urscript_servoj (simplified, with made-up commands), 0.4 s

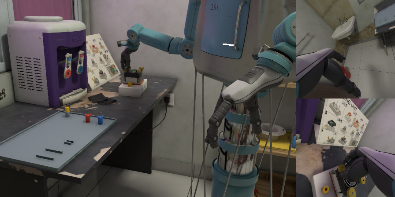R joints -6 13 56 100 -8 -77 42, 188 -657 841, 0 1 -100, -6 -100 -1, 12, tips 13 33 123, 24 64 125, 5 56 122. L joints -21 56 3 134 29 -64 38, 350 340 921, 0 0 -100, -100 0 0, 96, tips 15 12 123, 21 -106 124, 4 -106 125. Torso joints 380. Base. Camera 740 742 1163, -42 -86 -31, -90 43 2
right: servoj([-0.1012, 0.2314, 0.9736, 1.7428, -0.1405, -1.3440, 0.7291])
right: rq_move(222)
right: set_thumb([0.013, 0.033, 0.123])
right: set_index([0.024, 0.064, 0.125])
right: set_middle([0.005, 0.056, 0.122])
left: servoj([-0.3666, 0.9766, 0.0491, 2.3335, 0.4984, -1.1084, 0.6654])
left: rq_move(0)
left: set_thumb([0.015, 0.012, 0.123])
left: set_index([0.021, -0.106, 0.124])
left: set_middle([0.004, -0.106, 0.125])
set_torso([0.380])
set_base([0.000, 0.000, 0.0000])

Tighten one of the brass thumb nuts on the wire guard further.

right: servoj([-0.0971, 0.2380, 0.9752, 1.7589, -0.1404, -1.3657, 0.7261])
right: rq_move(255)
right: set_thumb([0.014, 0.035, 0.123])
right: set_index([0.023, 0.063, 0.124])
right: set_middle([0.006, 0.056, 0.122])
left: servoj([-0.3663, 0.9768, 0.0490, 2.3318, 0.4995, -1.1070, 0.6646])
set_base([0.000, 0.000, 0.0002])
